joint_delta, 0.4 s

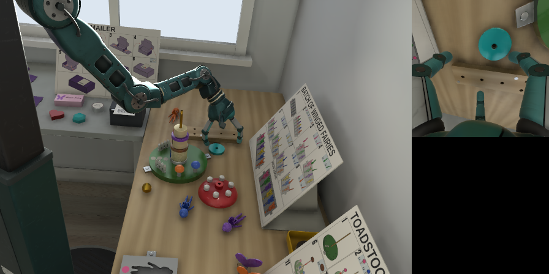R joints 21 28 67 -41 -71 -102, 547 -255 39, 18 -10 -98, 0 99 -10, 116, tips 0 -66 153, 58 33 152, -57 33 152. Torso joints 680. Base. Camera -464 -637 785, 75 33 -58, 46 -88 10

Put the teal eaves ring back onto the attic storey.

R498518496495419537469t500510500i483490501m517490501 B500500500
